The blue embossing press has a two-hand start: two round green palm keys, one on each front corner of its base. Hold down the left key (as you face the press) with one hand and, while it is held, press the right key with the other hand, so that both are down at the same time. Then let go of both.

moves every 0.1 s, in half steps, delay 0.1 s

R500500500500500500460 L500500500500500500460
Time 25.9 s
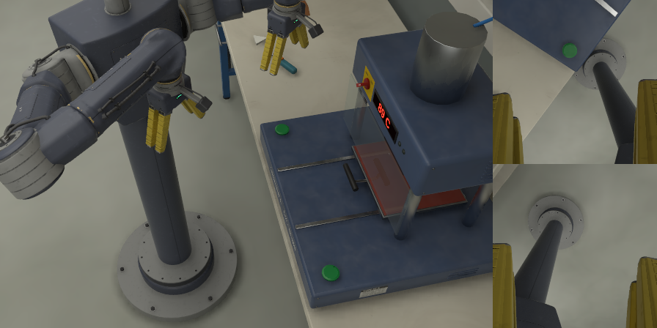C551 R456728464500600500439500421110e402675396 L522723523500600500439500421110e571699585

R513506491500500500460 L500516503501500501460e500504508
R534514478499500499460 L498540507501500501460e500514518
R560524462497500497500 L497562511503500503460e503532519
R578532452496500496460 L495574512504500504460
R587536444496500496460 L494580511503500506460
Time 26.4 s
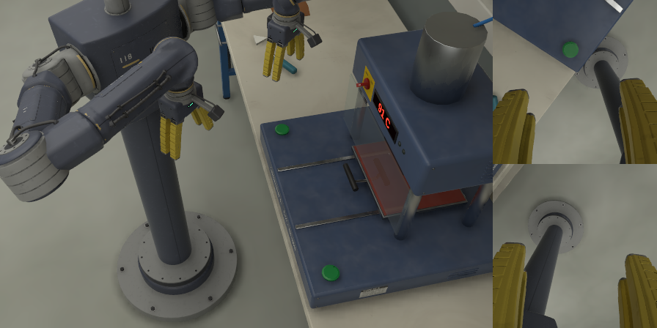C551 R464731458501600499439500421086e404677396 L522733525498600502439500421080e571702588

R591536443495500494460 L494580511503500506460
R591536443496500493460 L497578511503500506460
R592536441496500493460 L497580511504500504460
R592538441495500494461 L497580511505500506468
R591536443495500494500 L495580510504500504500
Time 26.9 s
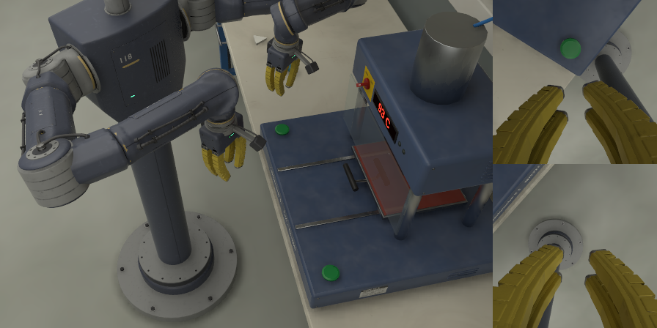C551 R488741443505600497439500421018e412682396 L520754528494600505439500421012e572716593

R591536443495500494500 L495580510503500506500
R591536440496500493500 L497580508503500506500
R592536441496500493500 L498580507504500504500
R592536444493500493500 L497578505504500504500
R591538443493500493500e556536520 L498578504503500506500
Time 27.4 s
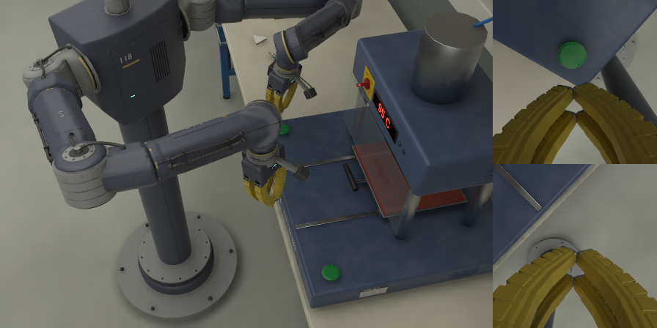C551 R511751428508599494439500421000e425688400 L519775530489599509439501421000e571728597

R591538443495500494500 L500578506501500504500
R588542442496500493500 L499566501e492542510
R588548445496500493500 L499554501500500500500
R585558448495500494500 L500540500
R580564452495500494500 L500532500
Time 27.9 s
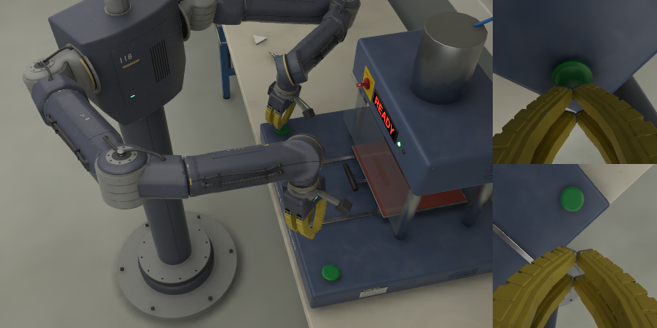C551 R532760414512599491439500421000e440698406 L519792531486598511439500421000e569739600

R572574457493500493500 L500520500
R562586461493500493500 L500510500
R545590473495500494500
R528588483497500494500
R515574492
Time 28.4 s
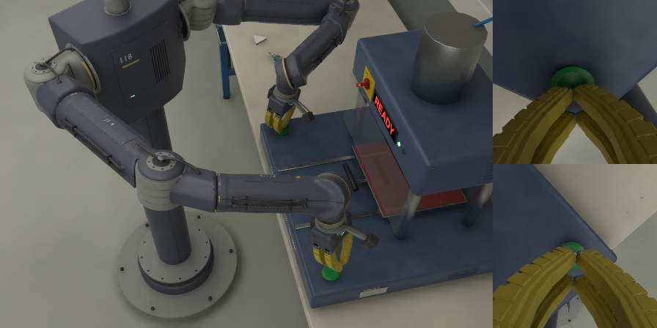C551 R550783404516598487439500421000e454713415 L519795531487599510439500421000e568741600

R507556496497500497500
R503540500
R501534501
R501522501
R501510501
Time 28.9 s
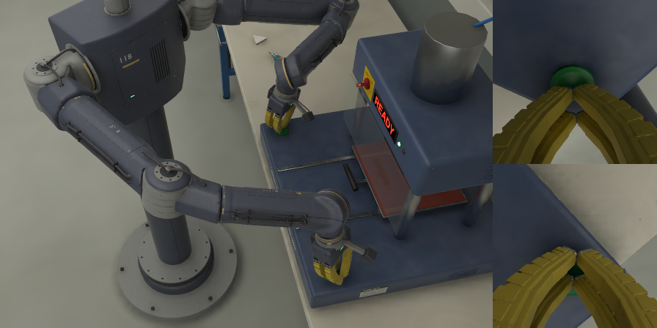C551 R551795403517597486439500421000e455722417 L519795531487599510439500421000e568741600

hold
R500508500
hold
hold
R501478501 L501478499
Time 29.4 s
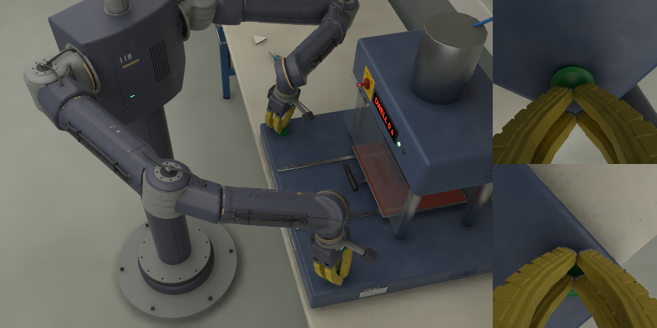C551 R551795403518597486439500421000e455723417 L519795531487599510439500421000e568741600

R500448500500500500540e493472493 L499448499501500501540
R492416500500500500540e484454485 L496418498501500501540
R479404495500500500540 L490404498501500501540
R462402491500500500540 L480402496500500500540
R448408490500500500540 L472408496500500500540
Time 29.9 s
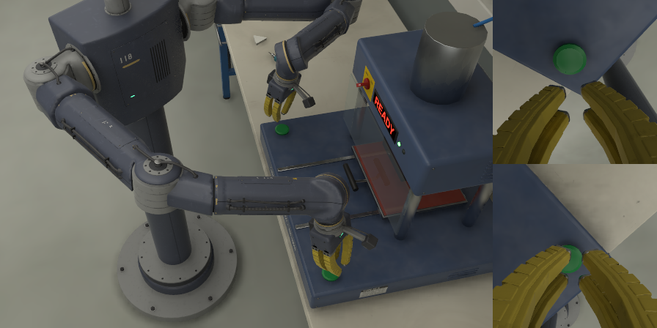C551 R548778402518597486439500421018e452714414 L518778530486599510439500421022e570734598

R437420487501500501540 L468418494503500500540
R434432487501500501540 L468430494503500500540
R444450489503500500540 L473450494501500501540
R458466492503500500540 L479466497501500501540
R479484497501500501540 L489482497501500501540
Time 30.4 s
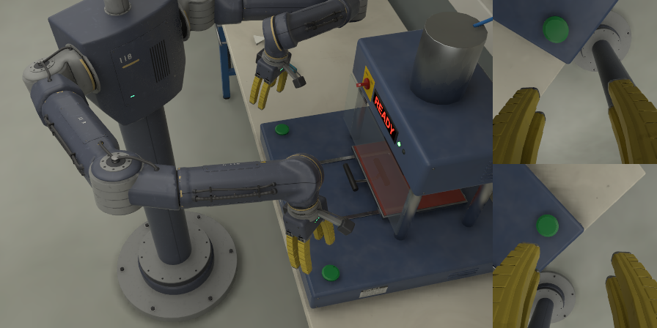C551 R533760399518597486439500421077e437699404 L510760529486599510439500421075e573724587

R493496498 L496494498500500500529
hold
hold
hold
hold
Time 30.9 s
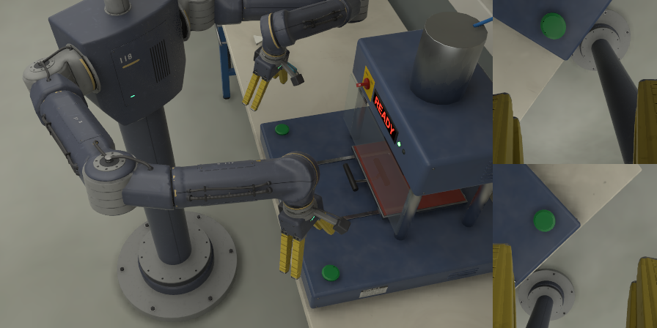C551 R531758399518597486439500421110e434698403 L509759529487599510439500421110e573723585

hold
hold
hold
hold
hold
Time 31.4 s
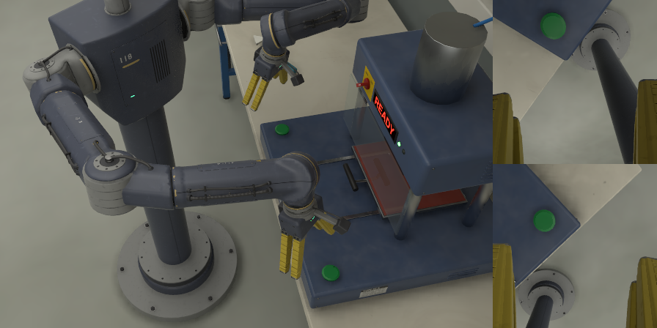C551 R531758399518597486439500421110e435698403 L509759529486599510439500421110e573723585

hold
hold
hold
hold
hold
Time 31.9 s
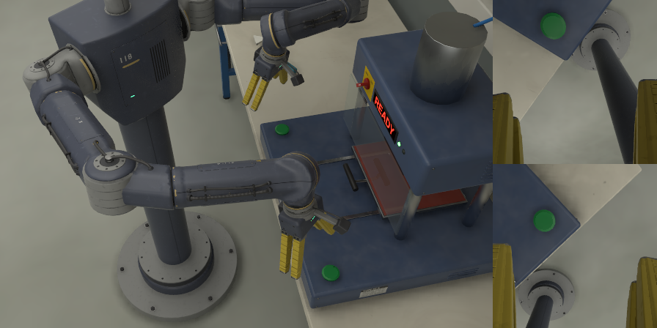C551 R531758399518597486439500421110e435698403 L509759529486599510439500421110e573723585

done
